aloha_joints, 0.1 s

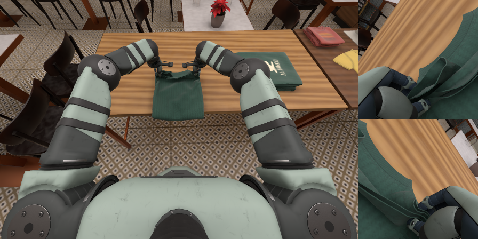R joints 101 -3 38 42 39 -20 -29, 688 -94 848, -13 -2 -99, 99 3 -14, 0, tips 13 39 101, 19 49 106, 3 46 104, -10 42 103. L joints 102 1 41 47 41 -17 -28, 683 111 851, -14 0 -99, -99 -2 14, 0, tips 14 -37 102, 19 -50 106, 3 -49 105, -10 -43 102. Torso joints 686. Base. Head 0 63. Camera 120 0 1399, 45 0 -89, 0 -100 0
[1.787, 0.018, 0.710, 0.812, 0.717, -0.292, -0.491, 0.00, 0.014, -0.037, 0.102, 0.019, -0.050, 0.106, 0.003, -0.049, 0.105, -0.010, -0.043, 0.102, 1.760, -0.047, 0.658, 0.732, 0.676, -0.345, -0.503, 0.00, 0.013, 0.039, 0.101, 0.019, 0.049, 0.106, 0.003, 0.046, 0.104, -0.010, 0.042, 0.103, 0.686, 0.000, 0.000, 0.000, -0.002, 1.100]

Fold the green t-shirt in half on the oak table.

[1.789, 0.020, 0.712, 0.819, 0.718, -0.288, -0.489, 0.00, 0.018, -0.066, 0.084, 0.016, -0.027, 0.094, 0.004, -0.037, 0.099, -0.010, -0.043, 0.102, 1.767, -0.039, 0.663, 0.751, 0.677, -0.336, -0.500, 0.00, 0.018, 0.067, 0.083, 0.016, 0.025, 0.094, 0.004, 0.038, 0.100, -0.010, 0.042, 0.102, 0.686, 0.000, 0.000, 0.000, -0.002, 1.099]
